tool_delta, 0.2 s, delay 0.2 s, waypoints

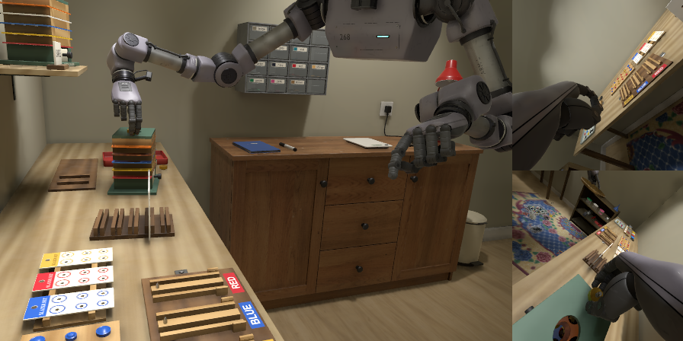R -348 203 1170, 0 100 0, 43 0 -90, 25, tips 16 26 125, 22 65 125, 5 68 125, -12 41 57, -27 39 52. L 287 177 642, -10 85 -51, 83 36 44, 0, tips 32 -78 94, 26 -110 121, 5 -40 64, -11 -38 59, -27 -36 54. Base. Camera 396, 1 26 97, 100 -5 0

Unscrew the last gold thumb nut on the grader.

R499502500500500546504t499498500i500503500m500502500r500499505l500499504 L500500501t500500500i500501500m500500501r500500500l500500500 B500500500
